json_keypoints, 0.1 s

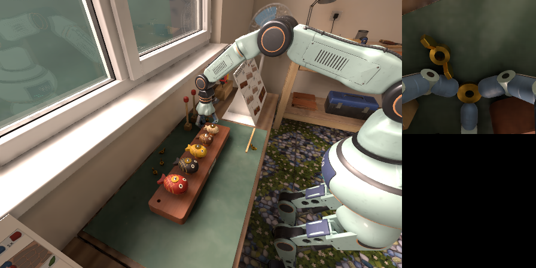R 591 -142 8, -1 1 -100, -65 76 1, 23, tips 0 -21 132, 16 10 132, -16 10 132. Base. Camera 295 598 592, 31 -71 -63, -92 -39 -1
{"arm": {"points": [591.8, -142.5, 127.9, 605.0, -158.1, 7.7, 577.0, -125.3, 8.1], "thumb": [0.0, -20.6, 131.9], "index": [16.4, 9.7, 132.1], "middle": [-16.4, 9.6, 132.1]}, "base": [0.0, 0.0, 0.000]}

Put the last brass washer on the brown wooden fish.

{"arm": {"points": [592.0, -142.6, 127.3, 602.8, -155.6, 7.1, 579.2, -127.8, 7.5], "thumb": [0.0, -18.3, 132.5], "index": [12.5, 7.7, 133.1], "middle": [-12.5, 7.7, 133.1]}}
